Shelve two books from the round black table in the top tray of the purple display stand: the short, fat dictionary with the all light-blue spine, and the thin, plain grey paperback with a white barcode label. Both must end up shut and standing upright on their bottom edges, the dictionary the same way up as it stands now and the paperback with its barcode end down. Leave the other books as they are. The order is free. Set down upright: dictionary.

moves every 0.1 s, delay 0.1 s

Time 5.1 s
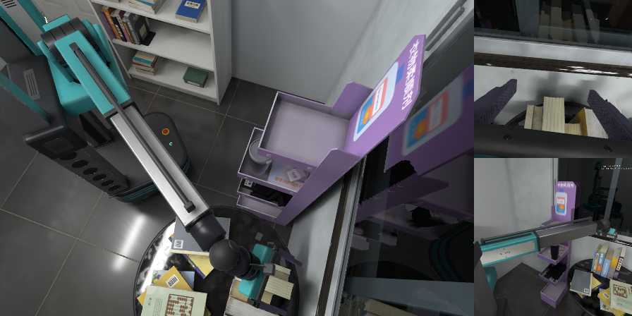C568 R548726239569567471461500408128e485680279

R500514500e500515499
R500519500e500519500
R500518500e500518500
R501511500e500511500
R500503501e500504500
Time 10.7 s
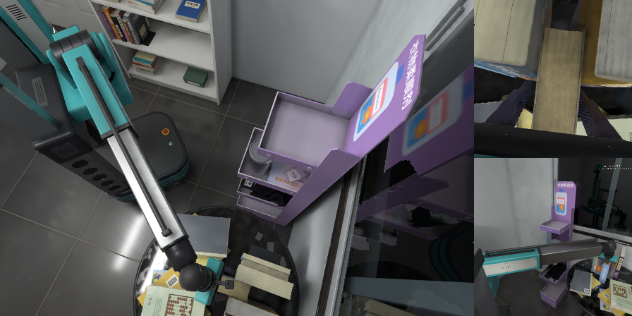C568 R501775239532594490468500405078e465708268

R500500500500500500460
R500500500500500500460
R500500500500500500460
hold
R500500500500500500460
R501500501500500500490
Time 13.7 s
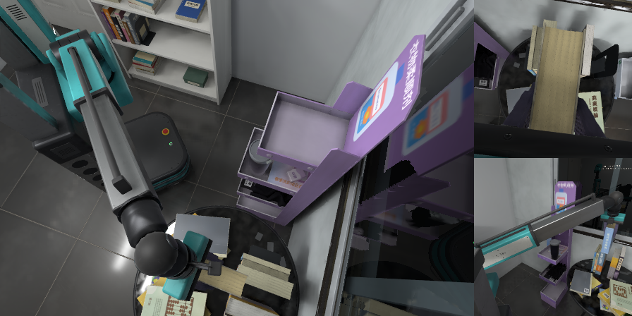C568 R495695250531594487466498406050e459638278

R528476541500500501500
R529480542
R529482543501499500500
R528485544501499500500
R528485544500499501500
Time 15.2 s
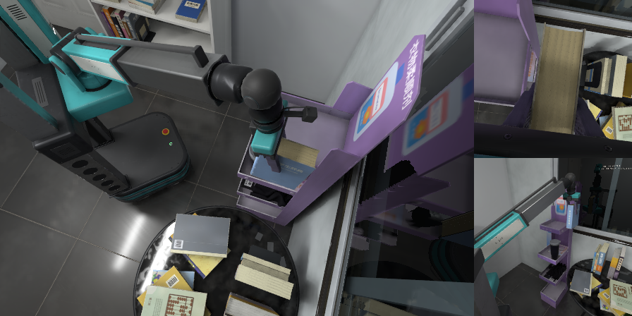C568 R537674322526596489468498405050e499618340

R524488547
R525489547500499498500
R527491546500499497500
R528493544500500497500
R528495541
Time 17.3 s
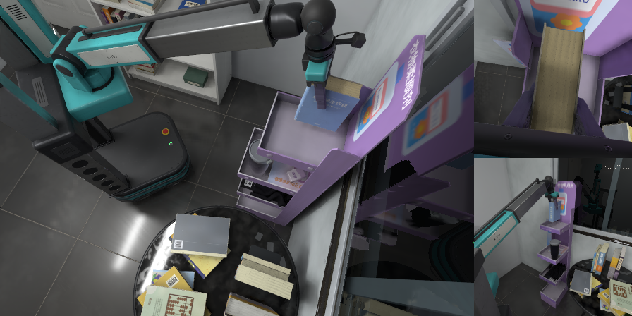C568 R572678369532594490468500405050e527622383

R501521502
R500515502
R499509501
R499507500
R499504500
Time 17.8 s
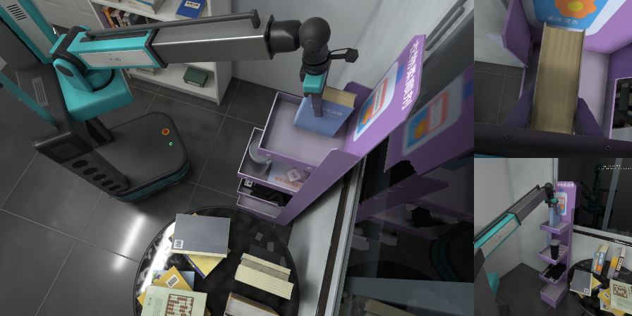C568 R573690370532594490468500405050e528633384

hold
hold
R500501499
hold
R501504499501500501520
hold
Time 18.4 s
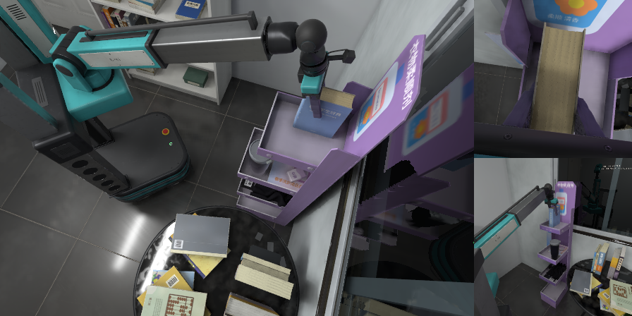C568 R572691370533594489469500405050e527634384

hold
hold
hold
R500502500
R499491501500500501500
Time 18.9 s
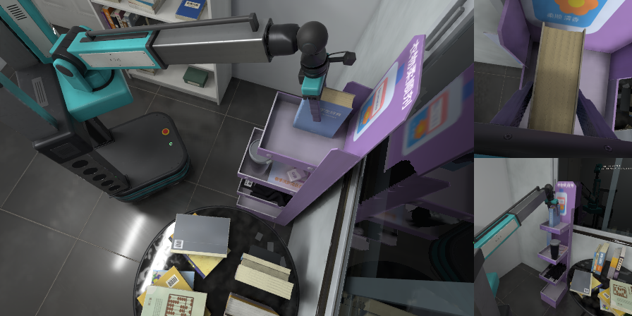C568 R573692370533594490468500405070e527635384

R499478500
R500466500
R500459500
R499458500
R498462499
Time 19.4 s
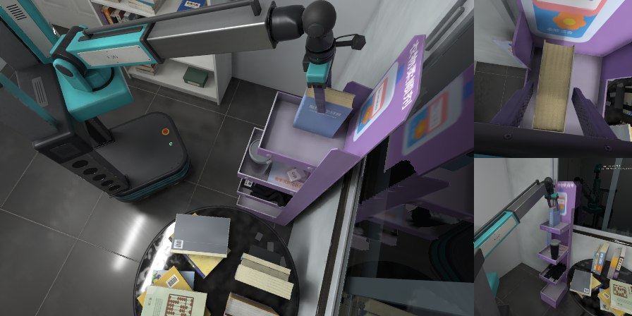C568 R573677370532594489468500405070e528623384

R490469491497502500500
R475476478492504499500
R464485468489506500500
R460492462489508500500
R461501460489508501500
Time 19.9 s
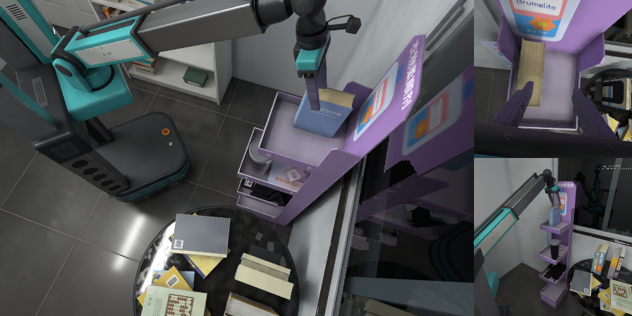C568 R561663360531592477462490408070e520611383

R463510459490508502500
R466517460491508503500
R468523460492507503500
R470527462493507503500
R471530464493507503500
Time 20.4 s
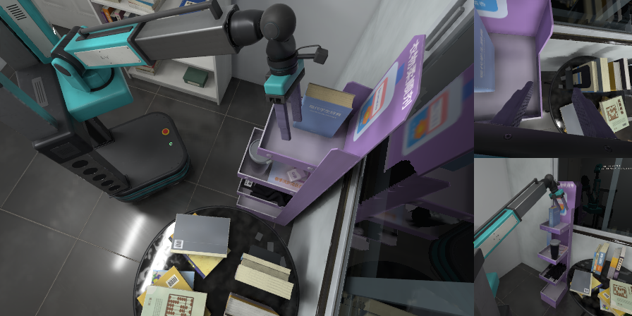C568 R543671338524588458451474417070e507620377

R473534466494506504470
R474536468494505504500
R475538469495505505460
R475539471495505505460
R476540473495505504473
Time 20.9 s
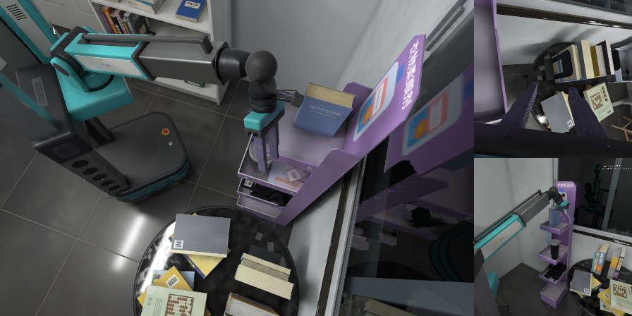C568 R529690320513584447445462426045e499638368

R476541475495504504500
R475541476495504505500
R475542477495503506500
R476543480494503506500
R475543481494503506500
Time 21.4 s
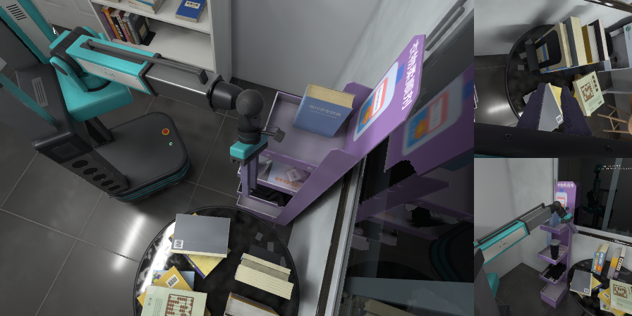C568 R516713307502579439444450434029e494661362

R475544483494502506500
R474544485493501507500
R475544487491501508500
R475544489489500509500
R477543493488499510500
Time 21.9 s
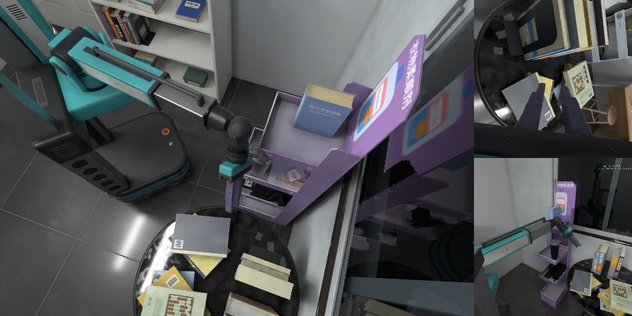C568 R503736298491569428449435444029e488687360

R480539497487498511500
R485534500486497512500
R490530503486495512500
R493528506486495511500
R495526509487494510500
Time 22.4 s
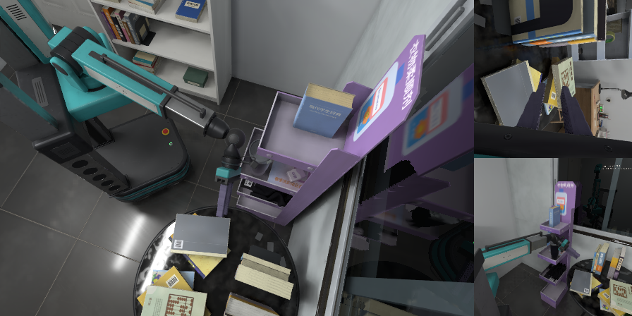C568 R494757298484543411470412463029e483722371

R497527511487494510500
R496531512487494511500
R495537514487493511500
R492542514488493511500
R491544512491494510500
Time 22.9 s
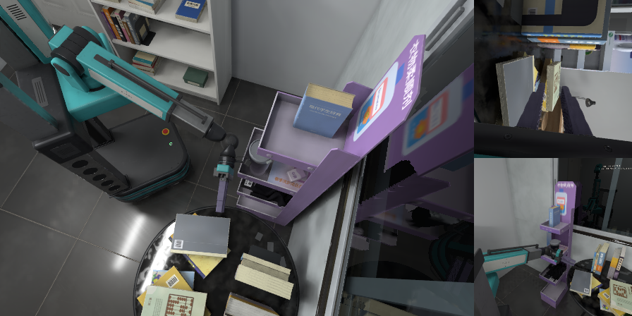C568 R491772304489520403489402481029e479746380

R493544509494496507500
R498539505497498504500
R504533500
R505523498500500501500
R503510499
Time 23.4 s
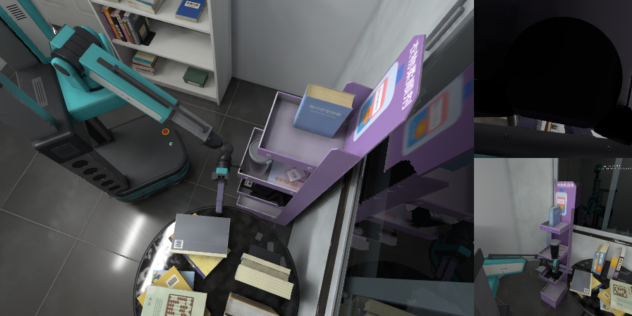C568 R490793306493510401499401490029e475772385

hold
hold
hold
R497506495
R495510490
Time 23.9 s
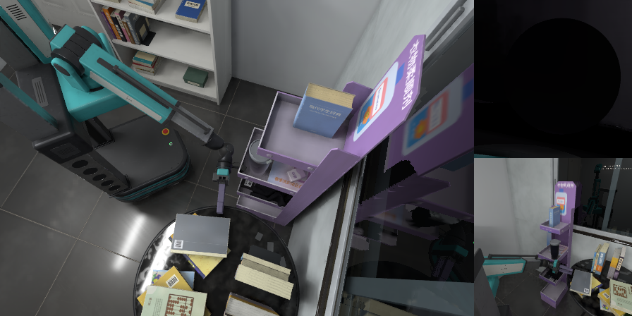C568 R491794306493510401500401490029e476774384

R496508486
R498503484
R498500483
R499500483
R499500484
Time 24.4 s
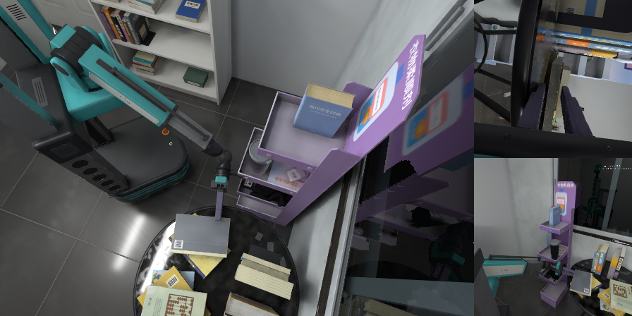C568 R489797298493511401500401489029e475777378

R499500483
R499500483
R499500485
R499500491
hold
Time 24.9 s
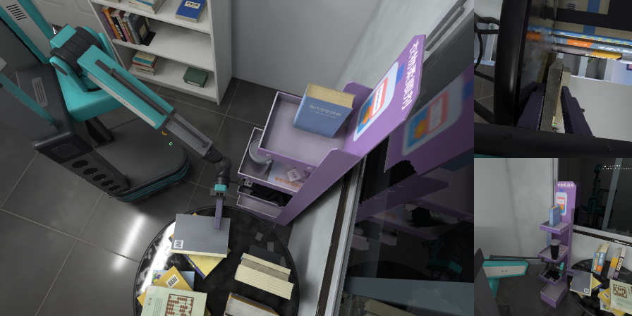C568 R488797290492511401500401489029e475777370

R500500500
R500500500500500500472
hold
hold
hold
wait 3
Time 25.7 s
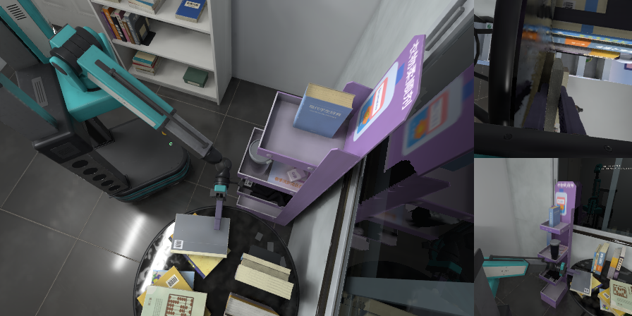C568 R488796289492509401500400491018e475777369

hold
R500489501
R500476501
R500467501
R500468501
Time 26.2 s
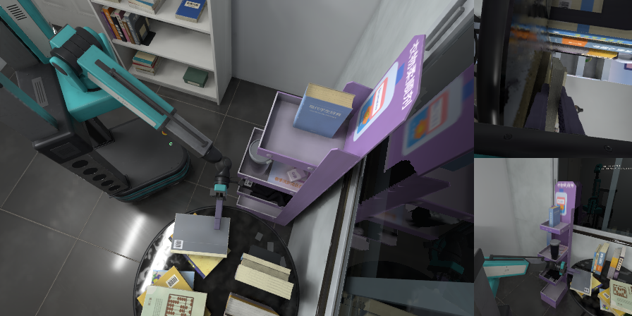C568 R488792289492510401499401490016e475772370

R500479500
hold
hold
hold
R507484504501498497500
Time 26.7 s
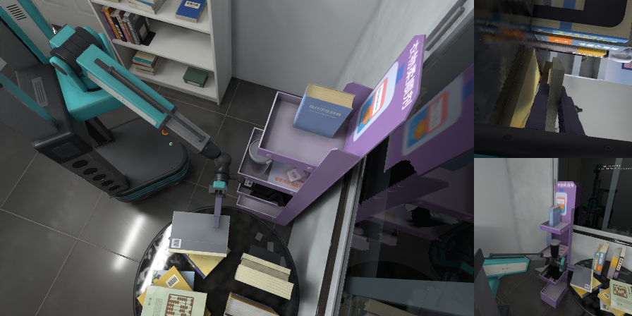C568 R488783290493511401499401489016e474764370

R514469509503496493500
R518458513506494490500
R521455514507493488500
R523453514508493487500
R524453514508492487500
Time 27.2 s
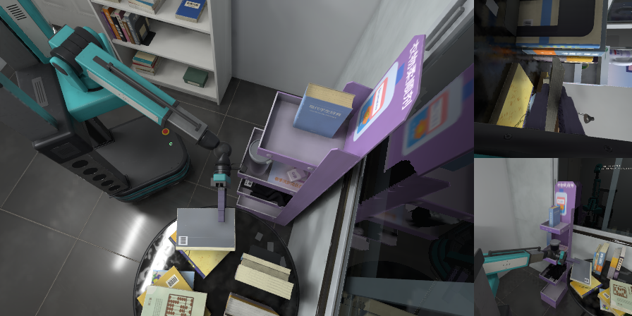C568 R497766295505523403483404476016e472738375

R524453513507492486500
R524453512507492486500
R525452512507491486500
R525450512506491486500
R524449512505491486500
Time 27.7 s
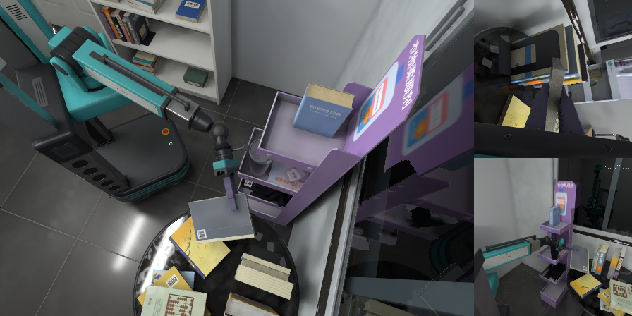C568 R510741302527535410464418456016e468711377

R524448512505491487500
R522447512504492487500
R521447513503492487500
R519447515503491487500
R518446517503491487500
